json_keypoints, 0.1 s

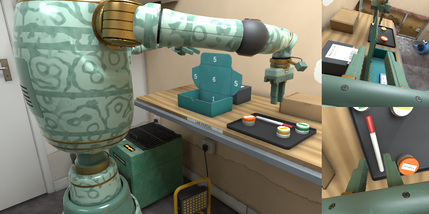R 598 -353 117, -1 -1 -100, -100 2 1, 28. L 628 107 268, -3 -96 -27, -100 2 2, 34. Base. Camera -241 -794 396, 55 77 -31, 80 -59 -5
{"right": {"points": [599.3, -351.4, 237.5, 622.2, -353.6, 117.2, 573.9, -352.5, 117.7]}, "left": {"points": [631.1, 222.5, 299.8, 600.8, 107.5, 268.6, 654.7, 106.2, 267.3]}, "base": [0.0, 0.0, 0.000]}

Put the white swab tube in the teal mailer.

{"right": {"points": [598.8, -350.5, 224.8, 621.7, -352.7, 104.6, 573.4, -351.6, 105.1]}}
